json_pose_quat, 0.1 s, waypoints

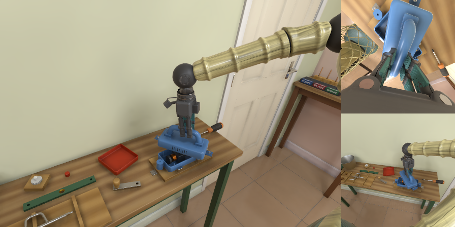R 644 -273 1028, -13 -8 -99, 52 -85 0, 21. Base. Camera 191 196 1514, 65 -54 -53, -60 -80 7
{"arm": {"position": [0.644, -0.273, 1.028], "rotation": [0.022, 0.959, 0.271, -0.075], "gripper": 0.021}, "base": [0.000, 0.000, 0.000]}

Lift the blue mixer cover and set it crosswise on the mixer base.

{"arm": {"position": [0.642, -0.269, 1.029], "rotation": [0.007, 0.993, 0.086, -0.077], "gripper": 0.000}, "base": [0.001, 0.000, -0.001]}
